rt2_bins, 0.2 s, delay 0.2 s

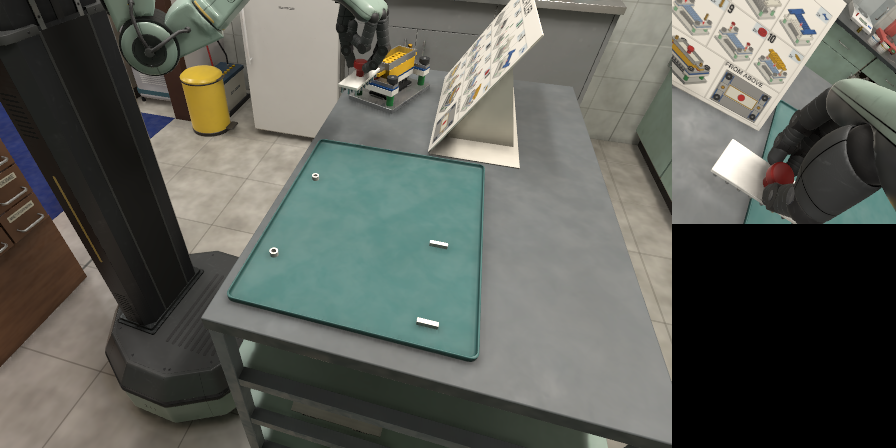R 472 192 1059, 0 -2 -100, 100 -9 0, 18, tips 20 37 148, 31 73 150, 8 74 150, -13 51 68. Camera 704 -603 1370, -24 69 -68, 94 34 1

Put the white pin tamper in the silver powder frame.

0 130 167 132 127 127 119 247 128 128 128 128 128 128 128 128 128 128 128 128
